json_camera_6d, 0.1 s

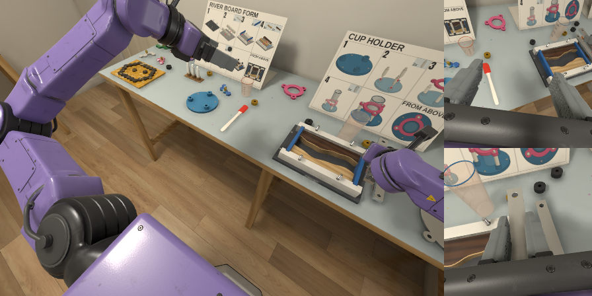R 465 12 556, 52 -17 84, 78 48 -39, 23. L -3 -232 472, 73 6 68, 45 70 -55, 94. Base. Head 34 52. Camera 545, 0 -62 -78
{"right": {"position": [0.465, 0.012, 0.556], "rotation": [0.337, -0.860, -0.383, 0.785, 0.481, -0.391], "gripper": 0.023}, "left": {"position": [-0.003, -0.232, 0.472], "rotation": [0.507, -0.713, -0.484, 0.453, 0.699, -0.554], "gripper": 0.094}, "base": [0.000, 0.000, 0.000], "head": [0.600, 0.900]}

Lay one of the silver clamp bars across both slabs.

{"right": {"position": [0.419, -0.006, 0.568], "rotation": [0.324, -0.868, -0.376, 0.804, 0.463, -0.374], "gripper": 0.000}, "left": {"position": [-0.003, -0.232, 0.472], "rotation": [0.507, -0.713, -0.484, 0.453, 0.698, -0.554], "gripper": 0.094}, "base": [0.000, 0.000, 0.000], "head": [0.599, 0.900]}
